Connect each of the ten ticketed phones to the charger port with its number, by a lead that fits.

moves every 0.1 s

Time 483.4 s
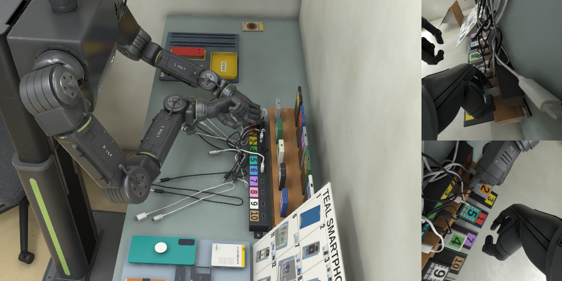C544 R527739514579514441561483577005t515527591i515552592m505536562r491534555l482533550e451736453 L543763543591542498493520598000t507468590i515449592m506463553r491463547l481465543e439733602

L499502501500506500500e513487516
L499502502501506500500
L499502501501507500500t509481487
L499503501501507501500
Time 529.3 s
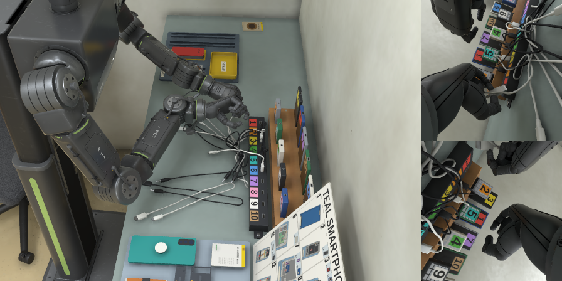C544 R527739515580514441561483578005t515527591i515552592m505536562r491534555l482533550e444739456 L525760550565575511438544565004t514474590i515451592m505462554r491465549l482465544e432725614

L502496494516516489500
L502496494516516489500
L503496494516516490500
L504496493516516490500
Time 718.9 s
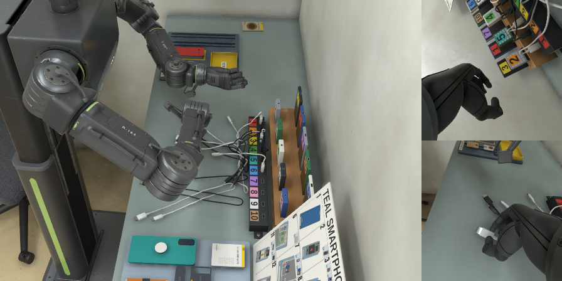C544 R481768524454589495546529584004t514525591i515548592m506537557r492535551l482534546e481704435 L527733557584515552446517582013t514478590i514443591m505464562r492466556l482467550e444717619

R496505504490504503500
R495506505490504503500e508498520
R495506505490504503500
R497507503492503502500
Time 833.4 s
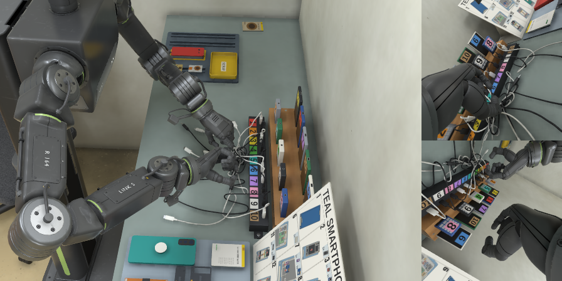C544 R521723451594529484516503599009t514525590i514555592m506537562r492533555l482533550e427684384 L511750497516599499419514557008t514475591i515446592m505463563r492466556l482467550e460735579

R523504493499504488500e509520506 L505501478493487507500e532486488
R521505494499503489500 L504502482494488507500e572452509
R519507494499503490500 L508505488495485508500e583437511
R519509494499503491500 L512510493495482510500e570440503
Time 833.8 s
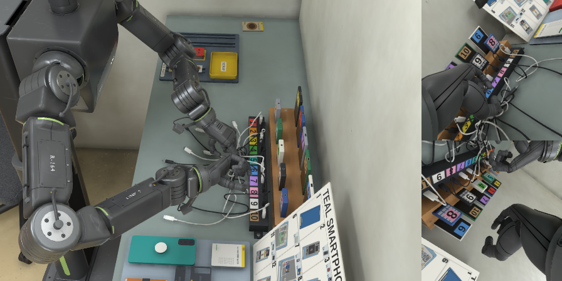C544 R528725448596518480520501598009t514525590i514555592m506537562r492533555l482533550e429690387 L513752491509599494410511542008t514475591i515446592m505463563r492466556l482467550e476725578

R514508495 L513513491494480511500e542462489
R507505497 L512513486493480511500e521482481
L510519487494484509500e506497480
L509525491496488507500e498505485
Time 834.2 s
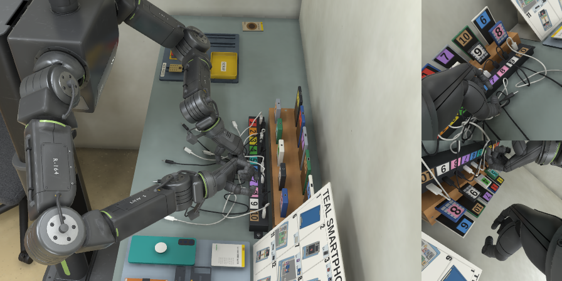C544 R531727447597514478522501598009t514525590i514555592m506537562r492533555l482533550e430694388 L517757486499599488402502522008t514475591i515446592m505463563r492466556l482467550e487716574

L506523495
hold
hold
hold
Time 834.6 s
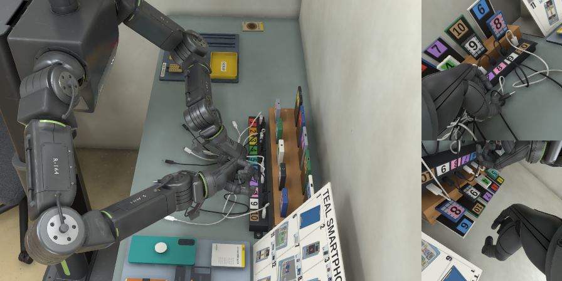C544 R531727447597514478522501598009t514525590i514555592m506537562r492533555l482533550e430694388 L518762485497599487402500518008t514475591i515446592m505463563r492466556l482467550e485718571

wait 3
R500499502 L500500502
R500498502 L500499502
R500498502 L500499502
hold
hold
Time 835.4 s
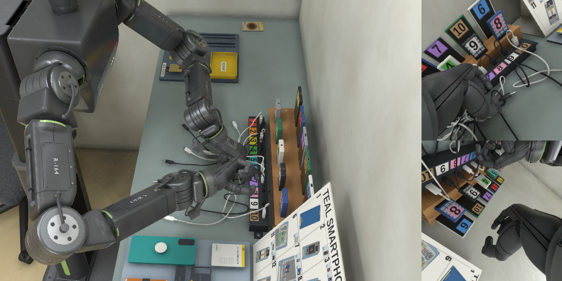C544 R531726447597514478522501598009t514525590i514555592m506537562r492533555l482533550e430694388 L518762485497599487402500518008t514475591i515446592m505463563r492466556l482467550e485718572

L499506500t500499500i500501500
L499513499500501499500t500498499i500503499m500500499r500500499
L499520498i500502500m500501500
L499522498i500502499
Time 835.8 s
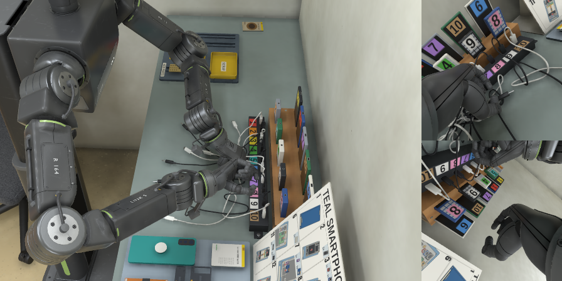C544 R531726447597514478522501598009t514525590i514555592m506537562r492533555l482533550e430694388 L518766485498599487402500519006t514474590i515448591m505463562r492466555l482467550e485719571

L499520499500501500500i500500501
L499516500i500502499
L500512501i500499500m500499500
L500509501
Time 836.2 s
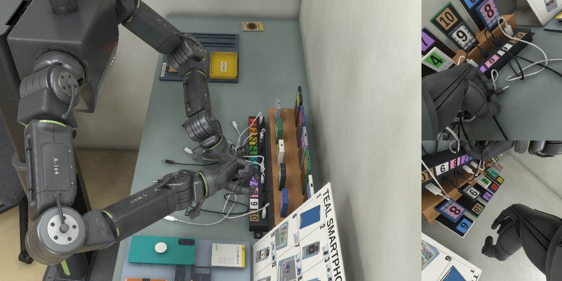C544 R531726447597514478522501598009t514525590i514555592m506537562r492533555l482533550e430694388 L518772484498599487402500520004t514473590i515448591m505464562r492466555l482467550e483721570

Li500499500
hold
hold
Lt500498500i500502500
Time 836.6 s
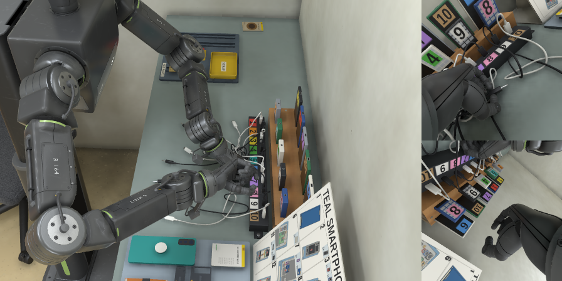C544 R531726447597514478522501598009t514525590i514555592m506537562r492533555l482533550e430694388 L518773484498599487402500520005t514473590i515447591m505463562r492466555l482467550e482721570

Lt500496500i500504500
Li500504500
Li500505500
Lt500498500i500505500
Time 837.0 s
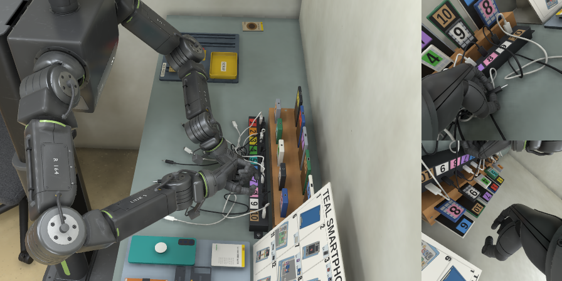C544 R531726447597514478522501598009t514525590i514555592m506537562r492533555l482533550e430694388 L518773484498599487402500520000t514470590i515451592m505463562r492466555l482467550e482721570

Lt500500499i500502499
Lt501496498i501505497m500500498r500500499l501500498
Lt501493497i501507496m500500497r500500497
hold
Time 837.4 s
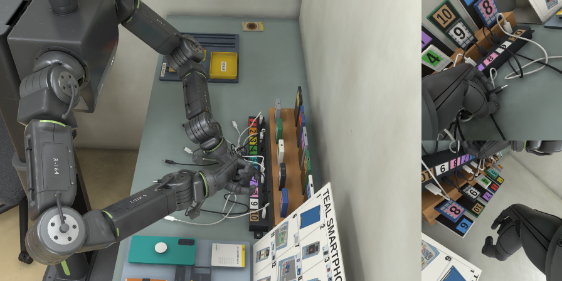C544 R531726447597514478522501598009t514525590i514555592m506537562r492533555l482533550e430694388 L518773484498599487402500520000t515470590i515452592m505463560r492466553l482467548e482721570

Lm500500497l500500498
Lr500500498
Lm500500497r500500498l500500498
Lr500500498
hold
Lm500500498r500500498l501499498
L498499500500501500500t501491495i502510494m500500498
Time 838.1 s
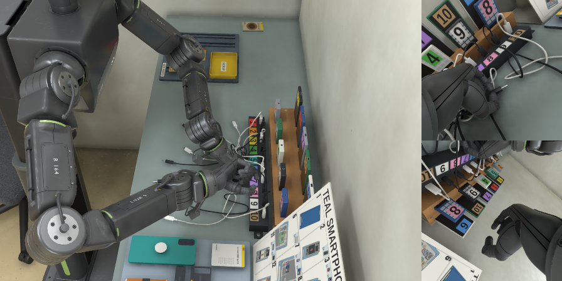C544 R531726447597514478522501598009t514525590i514555592m506537562r492533555l482533550e430694388 L518773484498599487402500520000t515469590i515452592m506463556r492467550l482466546e482721570

L497498499500502500500t501490495m500500498r500499498
L496496498499505500500m500500498l500500498
L495494496498507500500m500499498
L493492495498510501500
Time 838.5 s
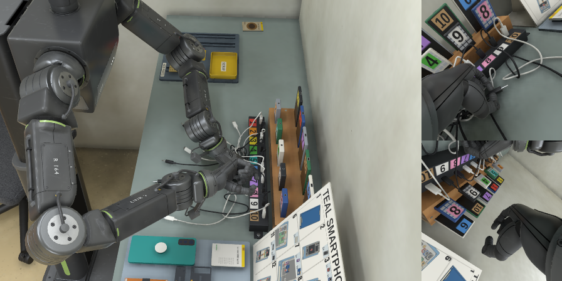C544 R531726447597514478522501598009t514525590i514555592m506537562r492533555l482533550e430694388 L518772484497599487403500524000t514469590i515452592m506463553r492466548l482466543e483721570

L490491493497513501500r500499499l500499499e507492505
L489491493497515501500
L489492494497515501500
L488494496498515501500
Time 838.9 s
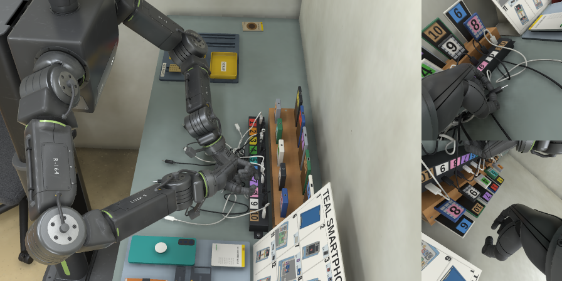C544 R531726447597514478522501598009t514525590i514555592m506537562r492533555l482533550e430694388 L514769481493599484409500541000t514469590i515452592m506462553r492465547l482465542e485719572

L486495498498516501500
L483495500498518502500
L480496502497521502500
L478498504497523502500
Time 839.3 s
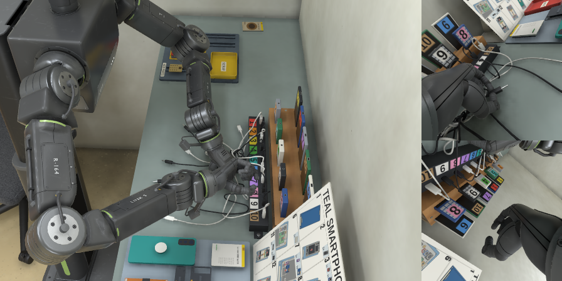C544 R531726447597514478522501598009t514525590i514555592m506537562r492533555l482533550e430694388 L508768480488598484419500559000t514469590i515452592m506462553r492465547l482465542e486716576

L476499505497524502500
L475499505498523502500e509485513
R499499501 L474499506498523502500
L474498506499521502500
